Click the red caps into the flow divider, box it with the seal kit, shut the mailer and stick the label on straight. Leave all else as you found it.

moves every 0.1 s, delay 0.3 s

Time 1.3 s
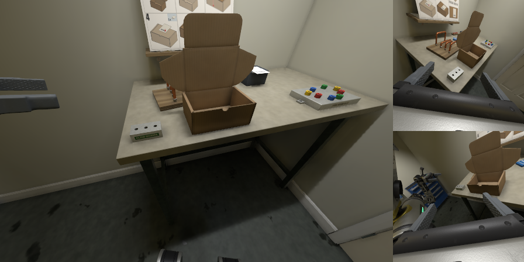C540 R561513281415524548553522582110e618570239 L434525306564530571575496434110e388579254 E505541

hold
R500498500 L500498500
R500494500e500494500 L500494500e500494500
R500489500e499489500 L500489500e501489500
R500484500e499484500 L500483500e501484499
R500479500e501479500 L500479500e499478500
R500474500e503473500 L500474500e496474502
R500475500e503474500 L500475500e497474502
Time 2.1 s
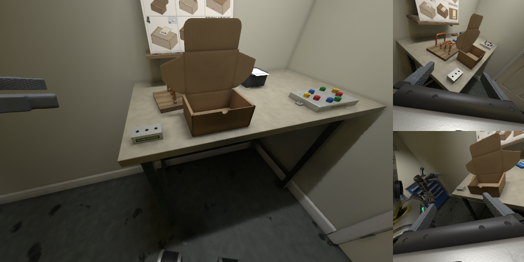C540 R561513281415524548553522582110e618569239 L434525306564530571575496434110e387578254 E505541

R500478500e501478500 L500478500e499478500
R500479500e500480500 L500480500e500480500
R500480500e499481500 L500481500e501481500
R500480500e499481500 L500480500e501480500
R500480500e499480500 L500479500e500479500
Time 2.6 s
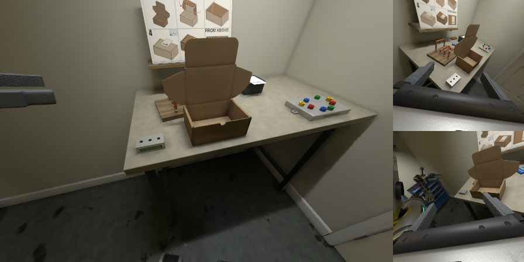C540 R561511281415524548553522582110e619567239 L434523306564530571575496434110e386577254 E505541

R500479500e500479500 L500479500e500479500
R500479500e500479500 L500479500e500479500
R500479500e500479500 L500479500e500479500
R500480500e500480500 L500480500e500480500
R500480500e500481500 L500481500e500481500
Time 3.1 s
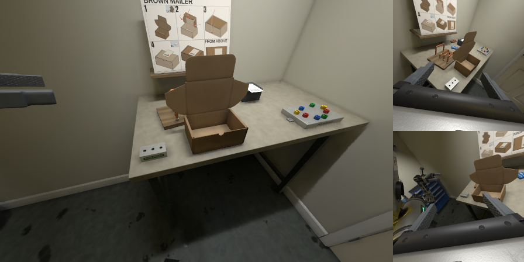C540 R561511281415524548553522582110e619568239 L434523306564530571575496434110e386577254 E505541

R500481500e499482500 L500482500e501482500
R500481500e499481500 L500480500e501481500
R500480500e499480500 L500479500e500479500
R500480500e499480500 L500480500e501480499
R500484500e497484500 L500484500e504485498
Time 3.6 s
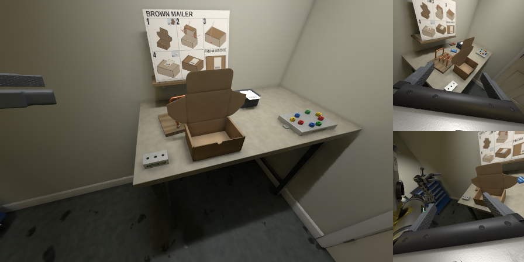C540 R561511281415524548553522582110e619568239 L434524306564530571575496434110e386577254 E505541

R500489500e496490500 L500489500e505490498
R500495500
hold
hold
hold
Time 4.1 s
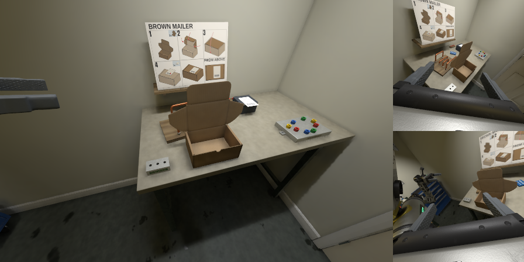C540 R561513281415524548553522582110e618570240 L434526306564530571575496434110e388579254 E505541

hold
R484514508501496497500
R469528515501492495500
R462534518501490494500
R463534518502490494494
R463534518502491494500
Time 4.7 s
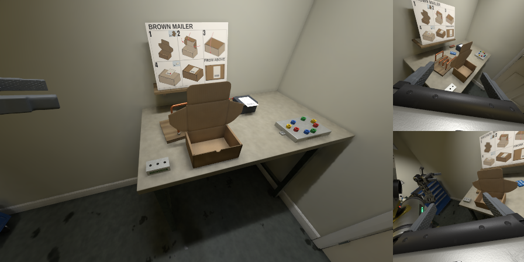C540 R557517283414526544550520584110e616572241 L434525306564530571575496434110e388579254 E505541

R463533518502491494494
R463533518502491494500
R463533519502491494495e487506523
R463533519501491494500e482508527
R462533519501492494494
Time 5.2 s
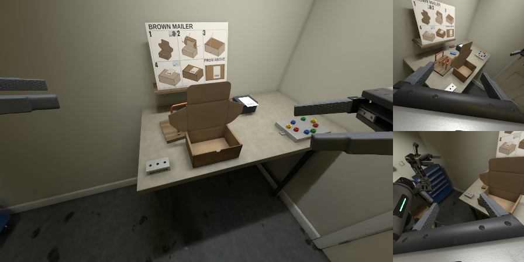C540 R537535293411535529536513593098e612575246 L434525306564530571575496434110e388579254 E505541

R462532519502492494500
R463532520502492494495
R463532520502492494500
R462532520501492494494
R462532520501492494500
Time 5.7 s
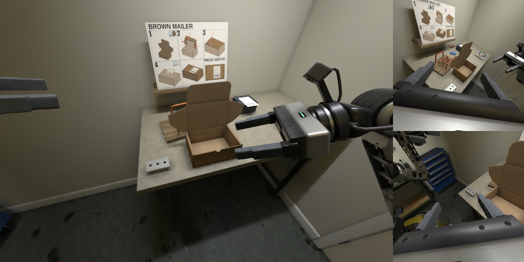C540 R516553303412544516521507598082e601580261 L434525306564530571575496434110e388579254 E505541

R462532520502492494496
R463532520502492494500
R463532520502492494500
R463532520501492495500e464500519
R462532519501492495500e462498518
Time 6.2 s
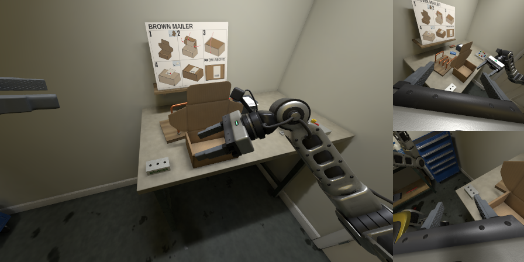C540 R496570314415553503506503600072e585582273 L434525306564530571575496434110e388579254 E505541

R463532519502491494500e462494518
R463533519502491493500
R464535517502490493500
R467535515502490493500
R476529510502491493500
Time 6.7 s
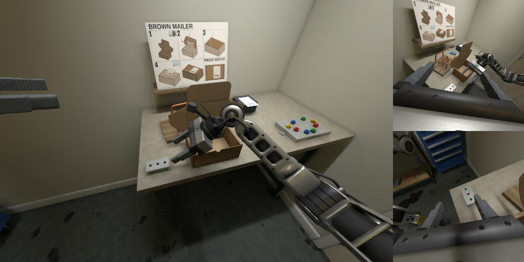C540 R476587324422562491489501599072e565579283 L434525306564530571575496434110e388579254 E505541

R485521504502493495500
R493511501501496497500
hold
hold
hold
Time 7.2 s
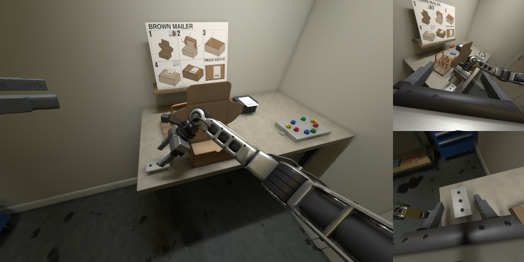C540 R463602329431570481473500596072e550574288 L434525306564530571575496434110e388579254 E505541

R494516499
R488530497
R488529497
R493519498
R497510499
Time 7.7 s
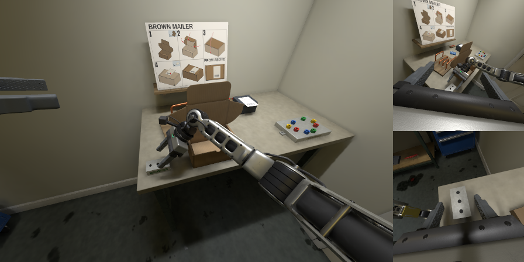C540 R461607329432571481473501596072e547575287 L434525306564530571575496434110e388579254 E505541

hold
hold
R500500500501500500466
hold
R500500500500500500500
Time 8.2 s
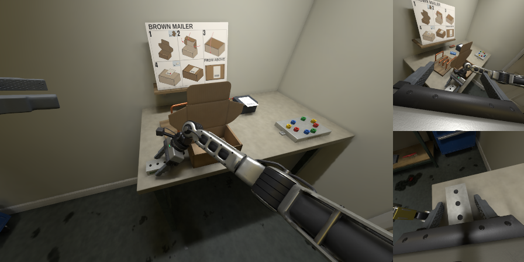C540 R459614328432571481473500596072e545576286 L434525306564530571575496434110e388579254 E505541

hold
R500498500
R500488500
R502475499500501501500
R512463496498506502500e521503500
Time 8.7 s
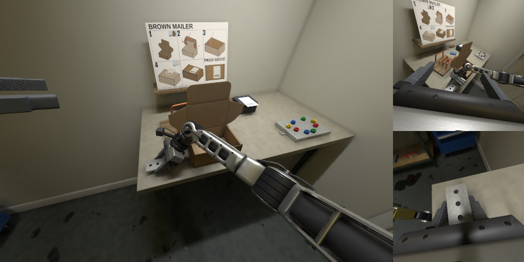C540 R459614328432571481473500596048e545576286 L434525306564530571575496434110e388579254 E505541

R525459491496510503500e534510494
R536462487496511503500
R541467484497510503500
R544472483498508502500
R546476482498508502500
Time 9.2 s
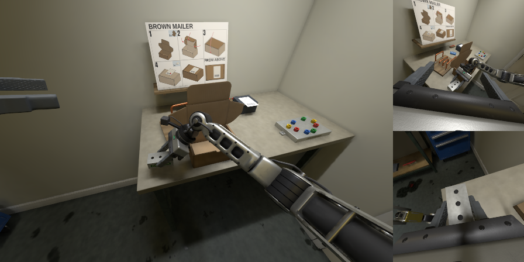C540 R468597325428568487485503599048e559579284 L434525306564530571575496434110e388579254 E505541

R547478481497508502500
R548481481497507501500
R548483481498507501500e539502475
R549484481498508501500
R549486480498508500500
